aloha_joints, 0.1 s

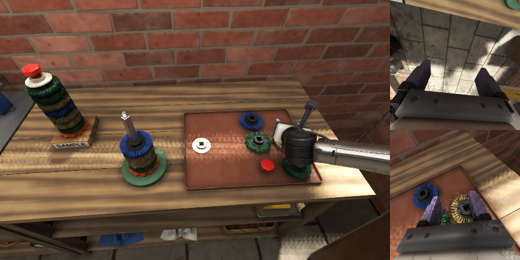R joints 99 50 -122 104 22 -63 -74, 644 -343 88, 81 -30 -50, -34 -94 0, 57. L joints 137 78 -100 121 118 -115 48, 330 399 347, 0 0 -100, 0 -100 0, 94. Torso joints 237. Camera 237 -5 582, 64 -4 -77, -6 -100 0
[2.392, 1.369, -1.753, 2.109, 2.059, -2.009, 0.836, 1.00, 1.725, 0.873, -2.135, 1.814, 0.378, -1.097, -1.296, 0.60, 0.237]

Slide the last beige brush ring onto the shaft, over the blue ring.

[2.391, 1.371, -1.754, 2.110, 2.056, -2.008, 0.834, 1.00, 1.700, 0.909, -2.142, 1.793, 0.338, -1.050, -1.294, 0.60, 0.238]
